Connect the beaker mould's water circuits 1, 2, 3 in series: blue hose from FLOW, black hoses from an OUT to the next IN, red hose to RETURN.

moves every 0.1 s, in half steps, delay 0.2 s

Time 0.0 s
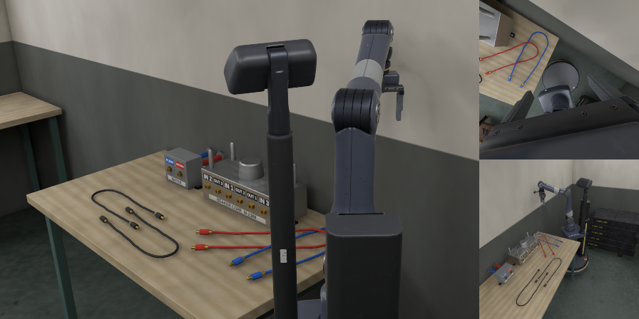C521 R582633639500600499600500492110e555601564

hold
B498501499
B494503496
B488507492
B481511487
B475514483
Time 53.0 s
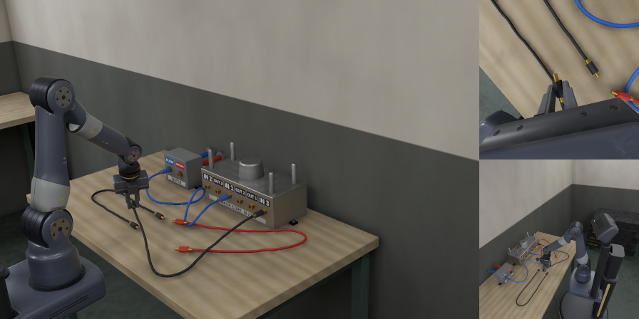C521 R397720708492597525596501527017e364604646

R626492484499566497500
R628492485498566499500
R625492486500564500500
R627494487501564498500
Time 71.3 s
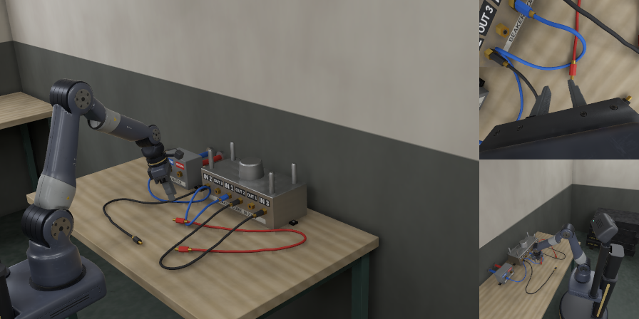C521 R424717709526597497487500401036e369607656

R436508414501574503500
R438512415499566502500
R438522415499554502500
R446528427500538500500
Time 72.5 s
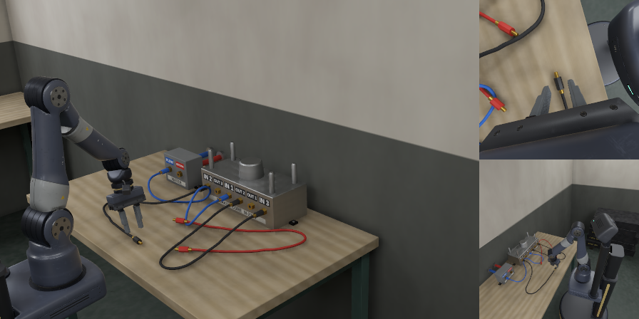C521 R399726675516597480421500439036e360603644

R504550500
R504550502
R502538501
R499518497
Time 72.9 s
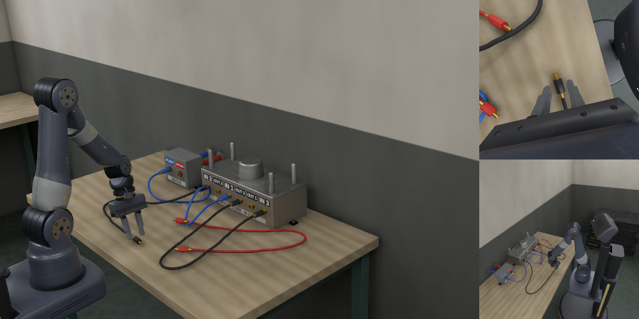C521 R400735676516597480421500439033e366605652

R499504497
hold
R501500498500500500467
hold
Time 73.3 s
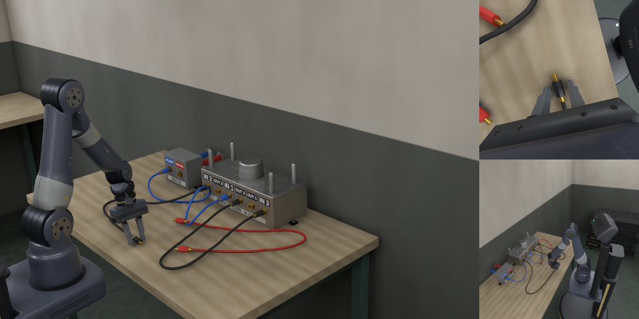C521 R400738676516597480421500439033e367606654

hold
hold
hold
hold
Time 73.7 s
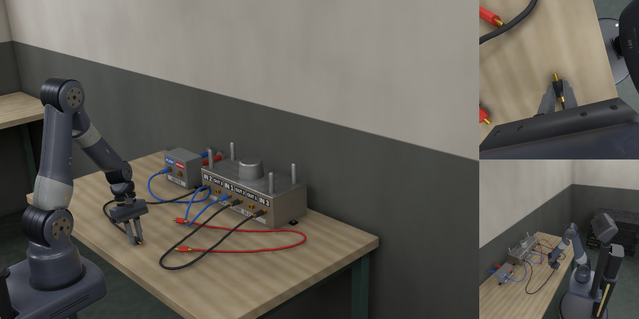C521 R400738676516597480421500439017e367606654

R506478501
R516454503500496500500
R535434504500486500500
R559428510500472500500
R581442513498454499500
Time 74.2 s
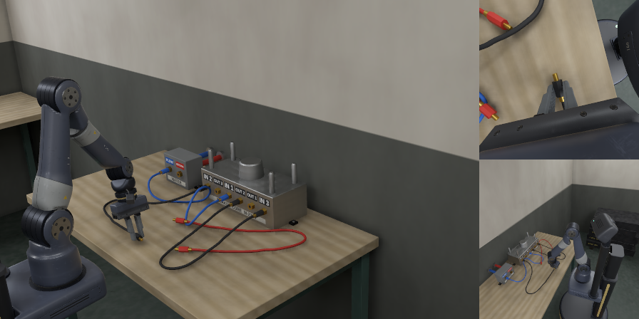C521 R402731676516597480423500437017e364604647

R597464517498438499500
R607480519500428500500
R608488517500426500500
R608492517499426497500
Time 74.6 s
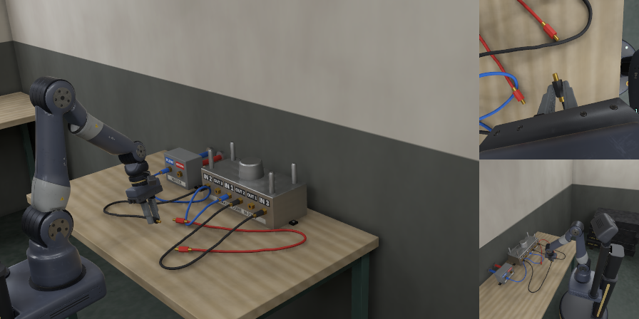C521 R418721679521597486446500416017e365603644

R605492519499428497500
R603492518500428500500
R603490518500426500500
R604492520501428498500
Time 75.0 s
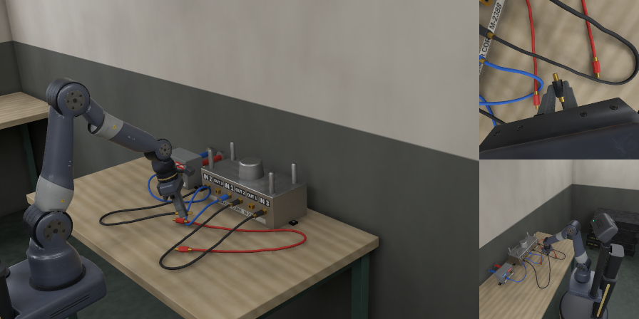C521 R444718684525597501505500400017e378607647

R604496522501430498500
R599510529498442499500
R588524533498460499500
R563530531501478498500
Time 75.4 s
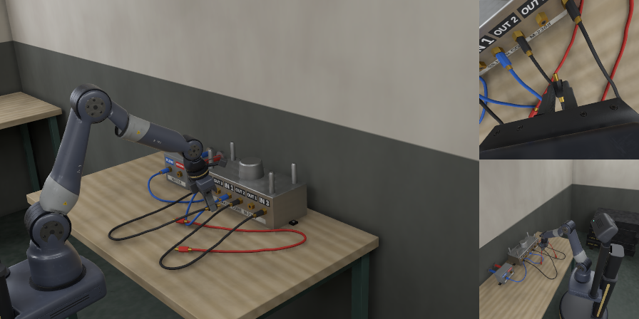C521 R465717688521597513550501413017e390613649

R539526525
R518514514
hold
hold
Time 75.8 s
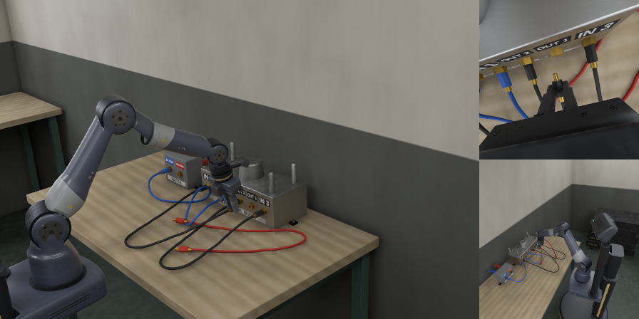C521 R480723695519597517566500425017e403623654

hold
hold
hold
R512500498
R523502497
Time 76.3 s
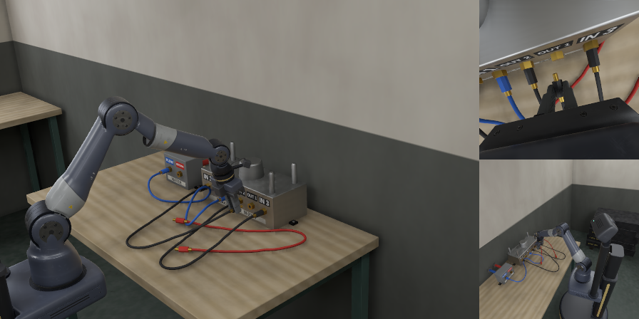C521 R480724696519597517565500424017e403623654

R524502499499500502500
R518500503
R514504504
R513506505
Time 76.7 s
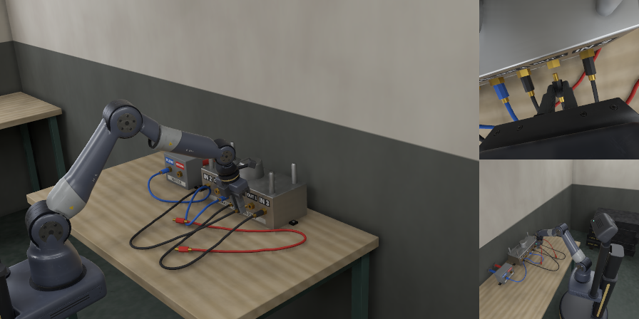C521 R485725696518597516566501424017e407626655

R511502509
R509498508
hold
R505498504
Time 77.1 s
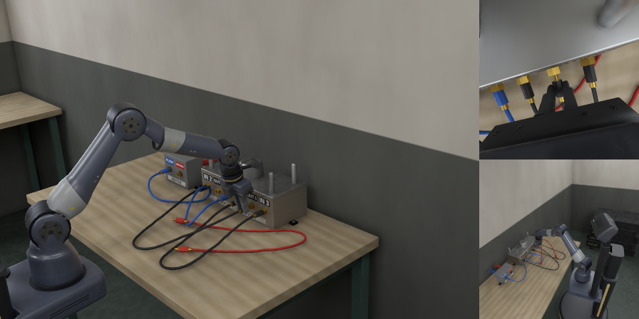C521 R487725697518597516565500424017e409628656

hold
hold
R513498510502500494500
R521496518505500493500
R524496521505500493500
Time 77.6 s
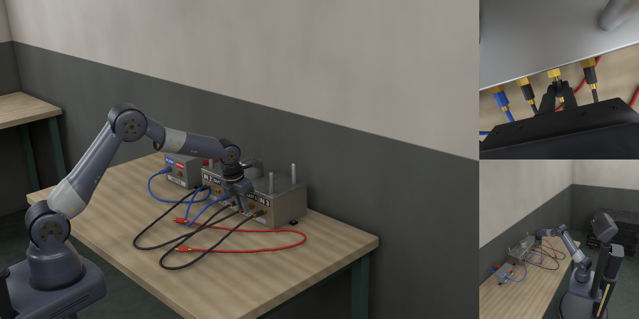C521 R488726698518597516565500424017e409629656

R527494522
R526494522
R523494518506500492500
hold
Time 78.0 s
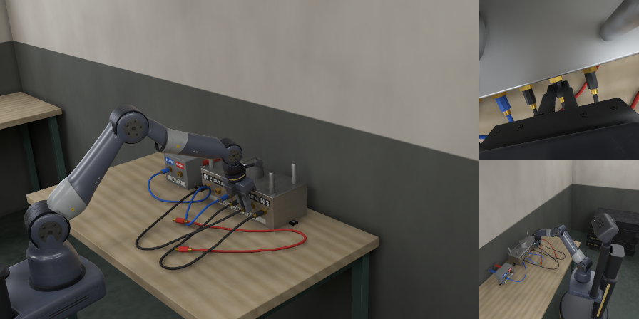C521 R489726699518597516565500424017e410631657

hold
R508496506502500494500
R497500497501500498500
R495500496
R495500496
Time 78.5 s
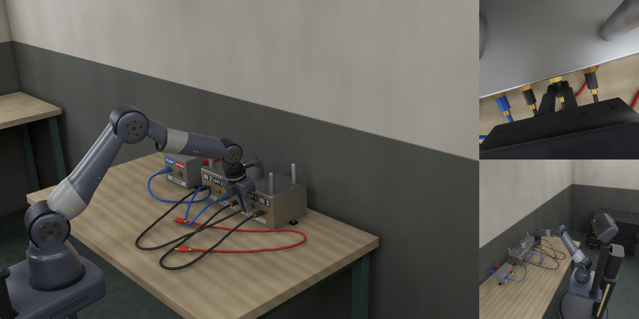C521 R489726699518597516565500424017e410630657

hold
hold
R498498499 B500500500
hold
hold
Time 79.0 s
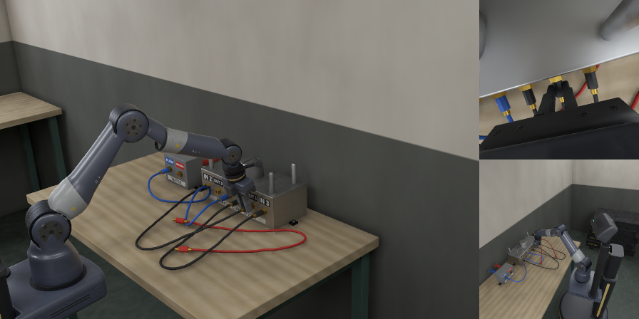C521 R489726699519597517565500424017e410630657

hold
R499498497500500500519
hold
hold
R498498499
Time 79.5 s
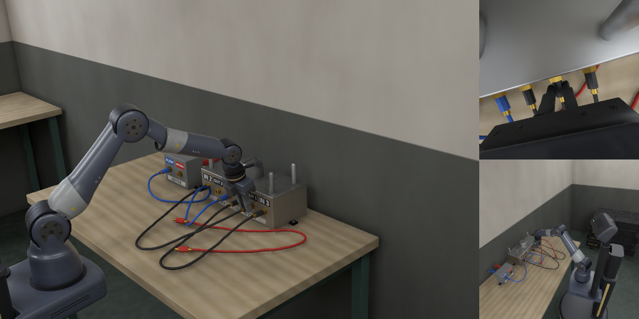C521 R489726699519597517565500424023e410630657

hold
hold
R497490497
R492466492
R479450482500490500500
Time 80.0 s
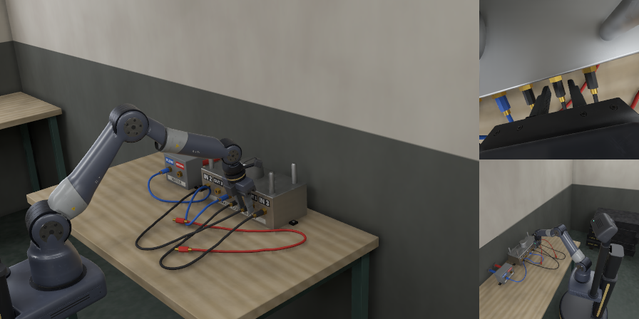C521 R489725699519597517565500424036e410629657

R458450467500470500500
R443464456500448500500
R445484459500434500500
R450498464498426499500
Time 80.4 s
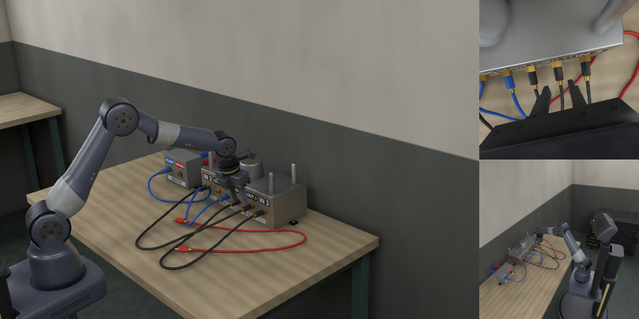C521 R481715693515597520580500440036e402621651

R452504464498422499500
R452502464500422500500
R450502464500422500500
R452502464500422500500
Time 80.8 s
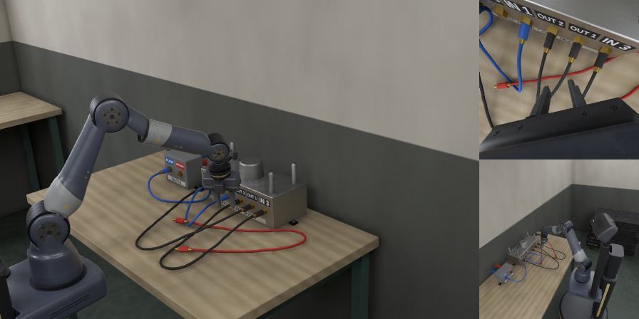C521 R472715686504597525599500486036e400618647

R454502465500422500500
R455504463498424499500
R451504462498422499500
R452502464499422502500
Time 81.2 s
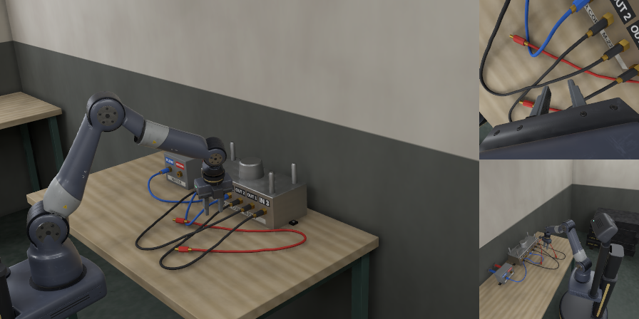C521 R462716678489597523590500544036e398616643

R452504464499422502500
R453508463500424500500
R445516459500426500500
R445522459500438500500
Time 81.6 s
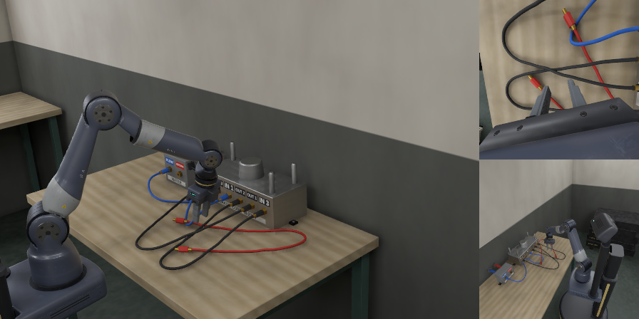C521 R451717670478597513551500586036e396615642

R454528465500464500500
R468526473498486499500
R484512487
R494502498500500500500
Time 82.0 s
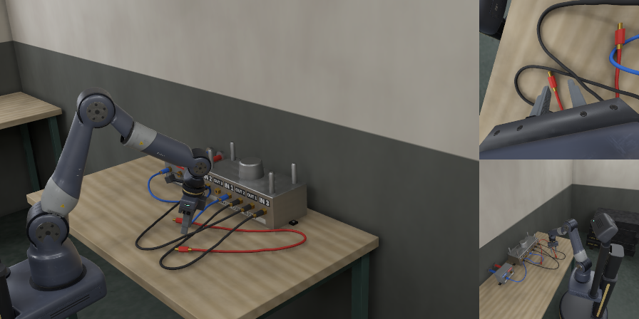C521 R441723662474597504515500599036e393612641

R500500500
hold
hold
hold
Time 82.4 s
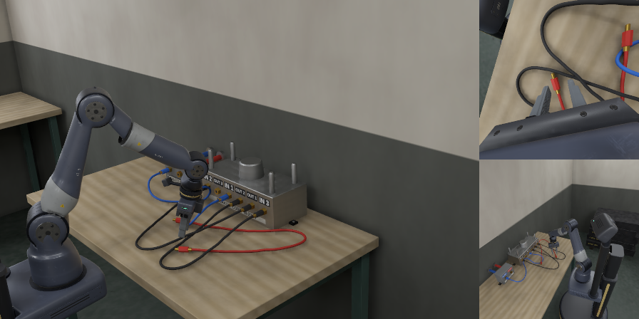C521 R439724661475597504515500599036e392612641

R500500500
R499500502
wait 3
R498522488500500500497
R498544480
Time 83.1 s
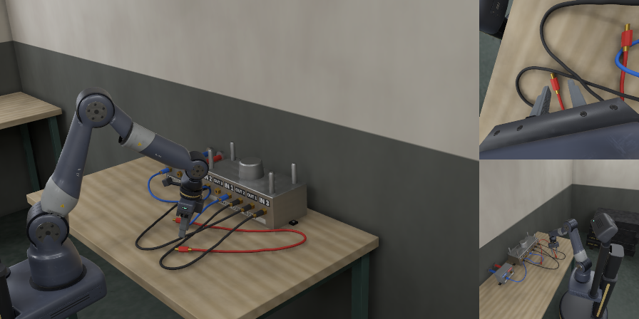C521 R439724662475597504515500599036e392612641

R497550481
R498544490
R500526496
hold
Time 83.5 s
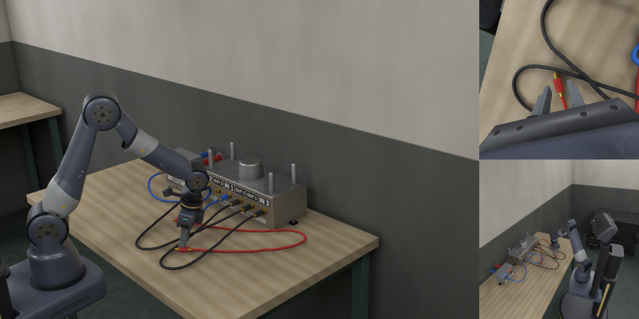C521 R439734658474597504515500599033e398615641

R498498499
hold
hold
hold
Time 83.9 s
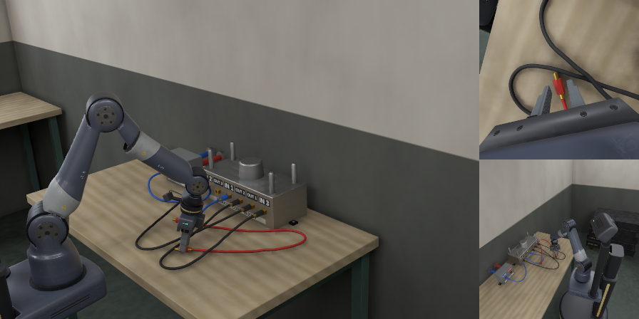C521 R439735658474597504515500599033e398616641

R500512500
R500522500500502500467
R498516499
hold
R498500499
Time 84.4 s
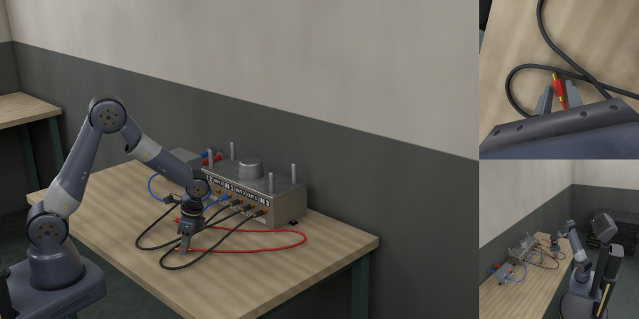C521 R439738658474597504516500599020e400617641

hold
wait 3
R499474502
R500442504500502500500
R500410504500512500500
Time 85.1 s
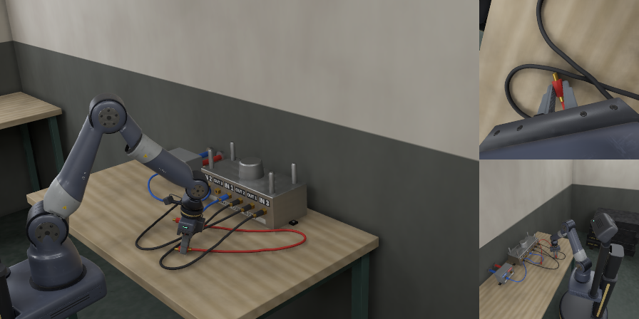C521 R439737658474597504516500599017e399616641

R499390506500526500500
R500378511500544500500
R499378517500562500500
R501392539502572501500
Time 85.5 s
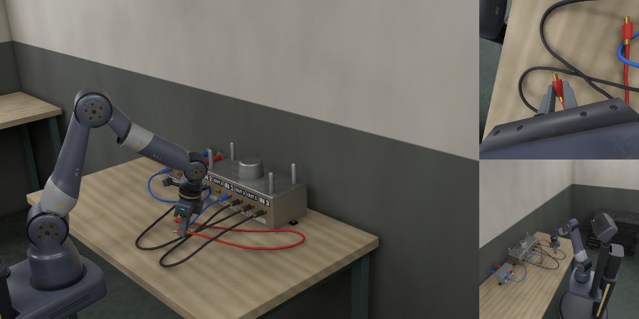C521 R439720659475597507526500597017e389610639

R504410567502576501500
R505440596500578500500
R505468611500578500500
R506484618500580500500
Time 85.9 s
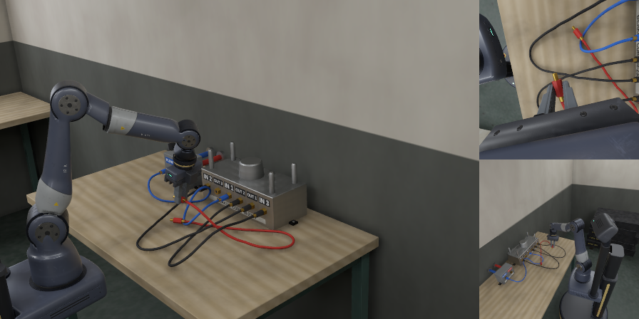C521 R440694671483597519575500566017e375605637

R508488621502580501500
R507490622502580501500
R508492621500580500500
R511506618500580500500
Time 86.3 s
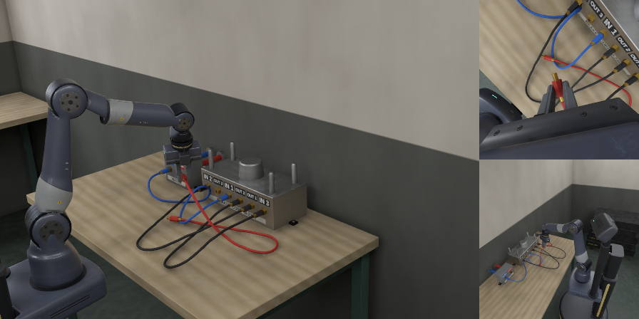C521 R441691694495597524598500520017e374605641

R514526610503578499500
R519564582503576499500
R523598553500572500500
R525616532500556500500
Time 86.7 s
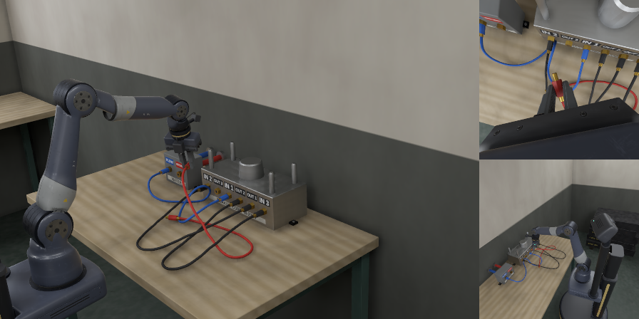C521 R443692719510597523592500461017e377608652

R526614522500538500500
R519592512500520500500
R512564507
R506532501
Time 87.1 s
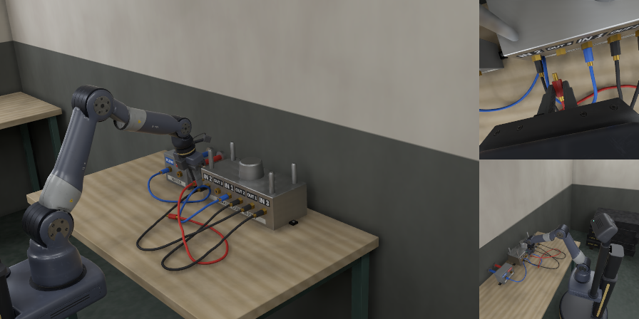C521 R449718729518597516566500425017e388619667

hold
R499498497
hold
hold
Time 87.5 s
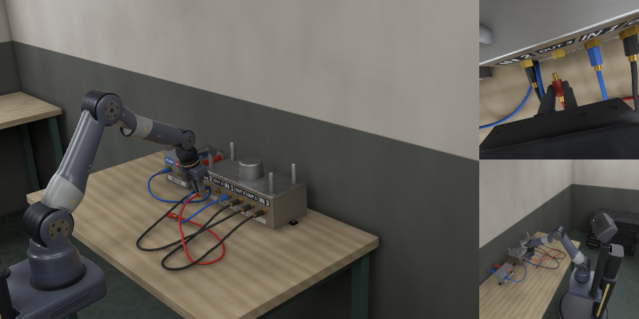C521 R450724730519597516566500425017e389621669

hold
hold
R500498496
hold
R499498497
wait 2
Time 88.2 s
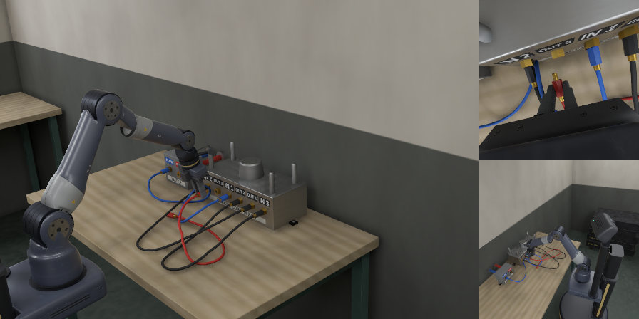C521 R450724730519597516566500425017e389621669

hold
R516500498501502498500
R531500498503502497500
R530502500
R521500502
R516504504
R515506506
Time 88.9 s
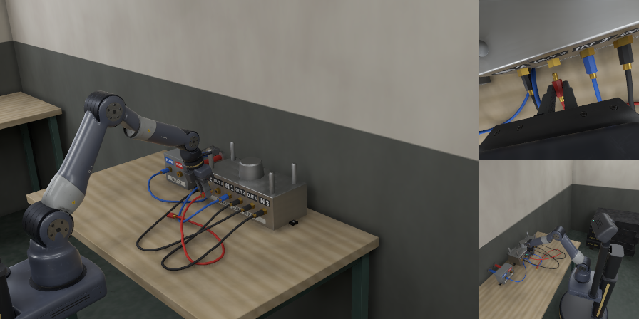C521 R455725730520596517565500424017e392623670

R512504507
R509498508
hold
R507498505
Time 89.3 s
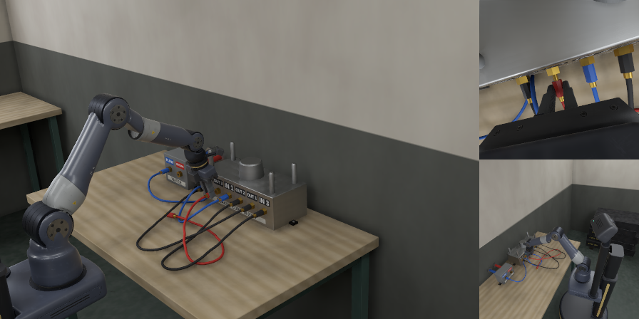C521 R458726731520597517565500424017e394625671

hold
hold
R509498508502500496500
R513496510504500495500
hold
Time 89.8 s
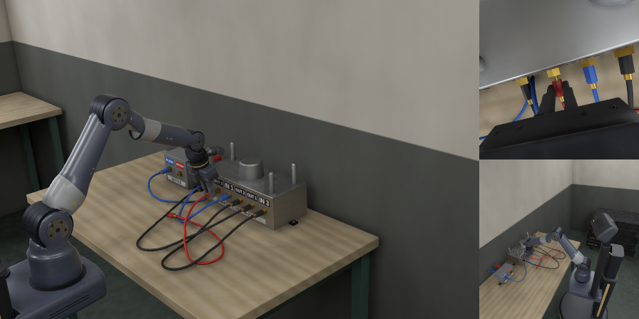C521 R458726732520597517565500424017e394625671

hold
R512496512
R519496517
R524494521505500493500
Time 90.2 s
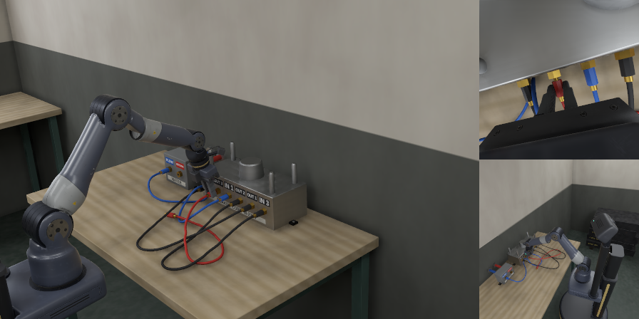C521 R459726732520597517565500424017e395626672

R530494526
R528494525508500491500
R524494521
hold
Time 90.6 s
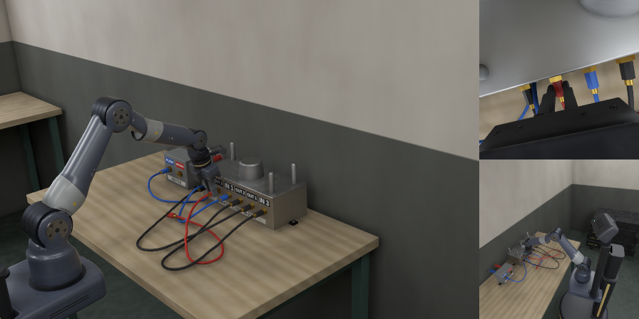C521 R460726733519597516565500424017e396627673

hold
R509496508504500495500
R497500497503500497500
R495500496503500499500
R495500496
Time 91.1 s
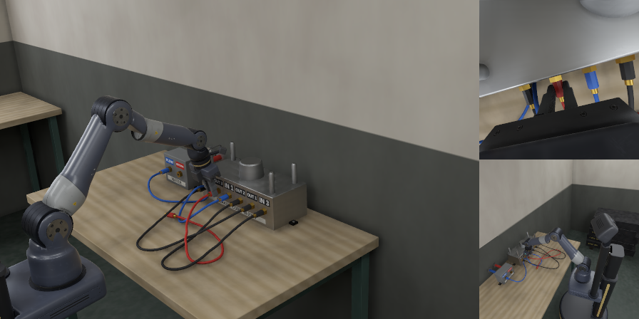C521 R460726733520597517565500424017e396627672

hold
hold
R499498497 B500500500
hold
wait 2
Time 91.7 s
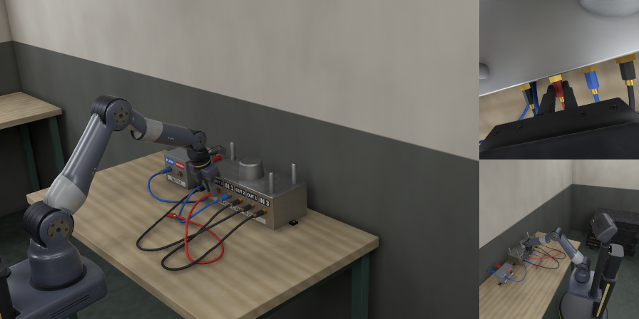C521 R460726733520596518566500425017e395626672

R499498497500500500519
hold
hold
hold
